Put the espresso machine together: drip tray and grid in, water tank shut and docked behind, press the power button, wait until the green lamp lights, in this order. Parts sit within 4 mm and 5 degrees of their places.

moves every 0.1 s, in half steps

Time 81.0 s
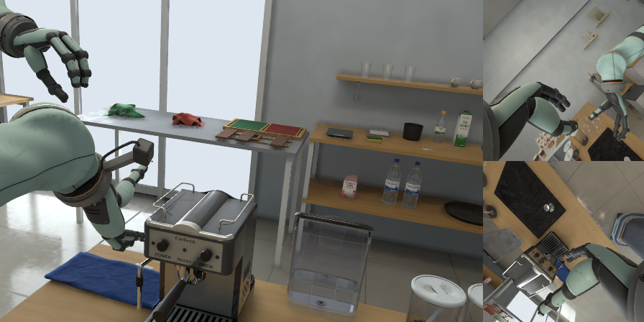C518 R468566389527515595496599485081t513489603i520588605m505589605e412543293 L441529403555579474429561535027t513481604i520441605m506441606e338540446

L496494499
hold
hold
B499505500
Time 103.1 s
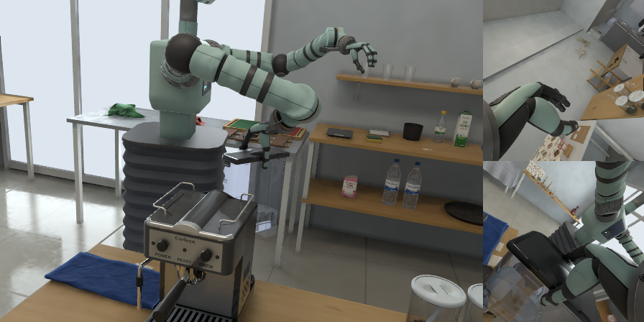C518 R513582507490599513440484578074t514499605i520587605m505584606e468521500 L605529611533579448459561568027t513481604i520441605m506441606e543540704

R475480492500536500500
R475480492500536500500
R476478490498536500500
R474478488498536500500
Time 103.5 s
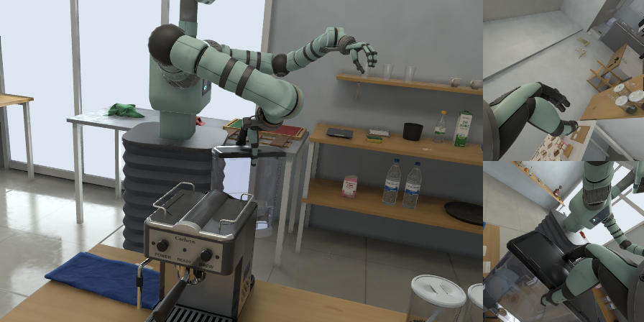C518 R509579504494599514464485592074t514499605i519587605m505584606e459517501 L605529611533579448459561568027t513481604i520441605m506441606e543540704

R474478488500536500500
R476476488500536498500t499531499i500485503
R476476486499536498500
R477476484498536500500
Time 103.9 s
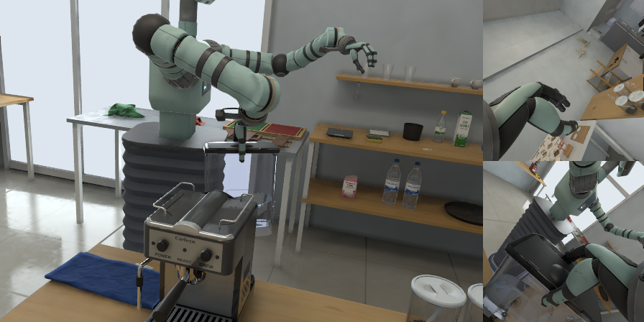C518 R504576501499599515492485598074t513499605i520586605m505584606e450512502 L605529611533579448459561568027t513481604i520441605m506441606e543540704

R477476482500536500500
R479478483500534500500
R488484491498520500500
R496488499
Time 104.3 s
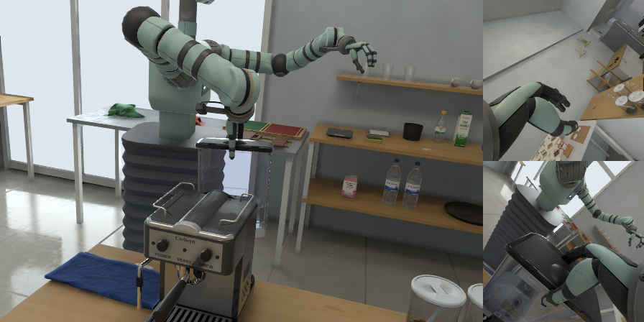C518 R501574497502599515511485598074t512499605i520586605m505584606e444509505 L605529611533579448459561568027t513481604i520441605m506441606e543540704

R499490504500500500500
hold
hold
hold
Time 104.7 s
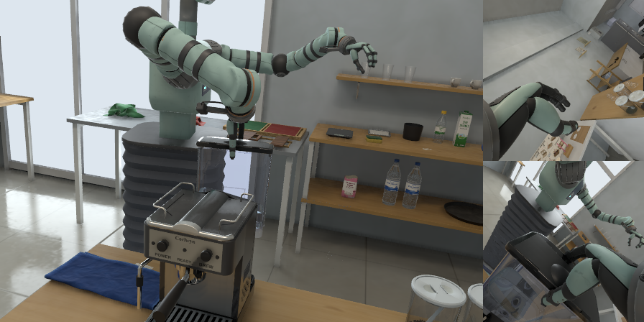C518 R501573497501599515511485598074t513499605i520586605m506584606e444509505 L605529611533579448459561568027t513481604i520441605m506441606e543540704

R495490505
R494490507
hold
hold
